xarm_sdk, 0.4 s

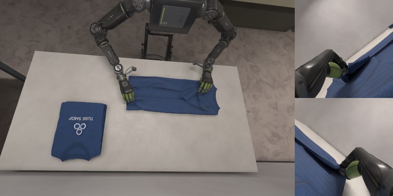R 558 -226 847, 62 30 -73, 66 31 69, 0, tips 15 33 124, 20 47 124, 4 45 124, -13 47 121, -28 49 110. L 471 249 862, 74 -17 -66, -63 17 -75, 0, tips 14 -38 125, 21 -50 126, 3 -49 126, -12 -47 122, -28 -48 109. Base. Camera 833 -206 1740, -31 9 -95, -2 99 10
right.set_servo_cartesian([557.6, -225.5, 847.4, 136.5, -0.4, 115.5])
right.set_gripper_position(0)
right.move_thumb(14.7, 32.9, 123.9)
right.move_index(19.7, 46.7, 124.3)
right.move_middle(4.3, 45.1, 124.1)
right.move_ring(-12.6, 47.2, 121.4)
right.move_little(-28.0, 49.2, 109.6)
left.set_servo_cartesian([470.8, 249.1, 862.0, -131.1, 1.3, -103.8])
left.set_gripper_position(0)
left.move_thumb(14.0, -38.0, 125.0)
left.move_index(20.8, -50.1, 125.5)
left.move_middle(3.5, -49.1, 126.0)
left.move_ring(-12.4, -46.8, 122.0)
left.move_little(-27.9, -48.4, 109.4)
base.move(0.0, 0.0, 0.0)

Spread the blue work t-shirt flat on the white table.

right.set_servo_cartesian([553.0, -226.3, 842.3, 137.7, -0.6, 115.5])
right.move_thumb(16.7, 50.5, 118.0)
right.move_index(19.6, 38.0, 120.5)
right.move_middle(4.5, 42.9, 122.9)
right.move_ring(-12.6, 47.1, 121.4)
right.move_little(-27.9, 49.1, 109.6)
left.set_servo_cartesian([460.5, 249.5, 850.4, -132.6, 1.1, -103.8])
left.move_thumb(17.3, -58.6, 117.3)
left.move_index(19.7, -38.3, 120.5)
left.move_middle(4.0, -43.1, 122.5)
left.move_ring(-12.4, -47.5, 121.9)
left.move_little(-27.8, -48.4, 109.4)
